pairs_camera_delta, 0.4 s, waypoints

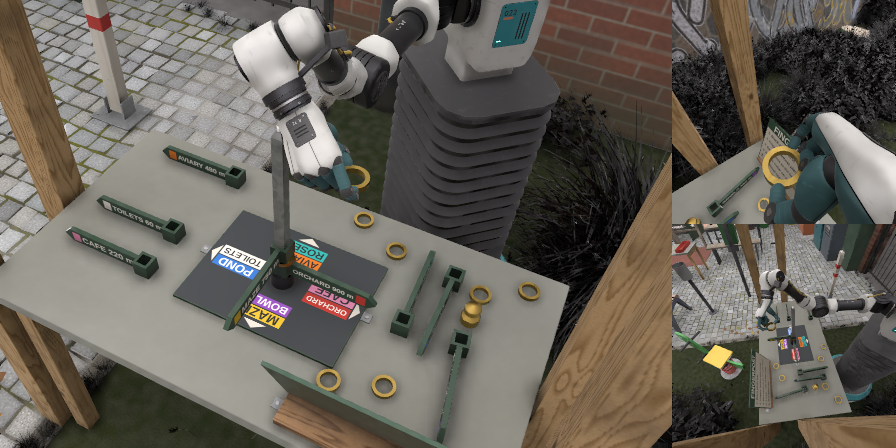R 26 -63 963, 51 52 68, 14 73 -67, 28, tips 17 18 107, 16 76 107, 6 45 62, -10 43 56, -22 41 51. Base. Camera 1187, 4 -68 -73

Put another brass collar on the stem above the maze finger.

position x=+2 y=-6 z=+3 rotation rx=-0.2 ry=+0.1 rz=+0.0 grip=-15 thumb thumb_x=-1 thumb_y=+10 thumb_z=-3 index index_x=+2 index_y=-11 index_z=-3 middle middle_x=+0 middle_y=+0 middle_z=+0 ring ring_x=+0 ring_y=-1 ring_z=+0 little little_x=+0 little_y=+0 little_z=+0 | base forward=-71 left=+32 turn_left=-10.8
